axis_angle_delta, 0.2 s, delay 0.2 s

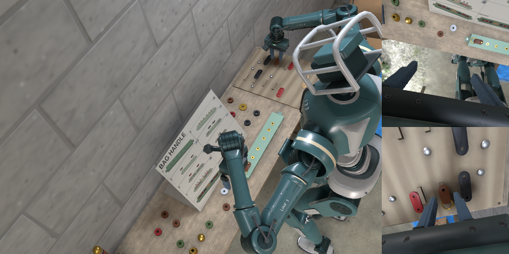R 464 -419 46, 1 1 -100, 100 2 1, 34. L 250 344 293, 0 0 -100, 0 -100 0, 110. Base. Camera -143 828 1493, 44 -39 -81, -83 -53 -19

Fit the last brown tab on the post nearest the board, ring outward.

right position: -0.1 0.0 -0.7; rotation: 0.66 -0.73 -0.19 0.2
left position: 0.0 0.0 0.0
base: 0.0 0.0 0.0
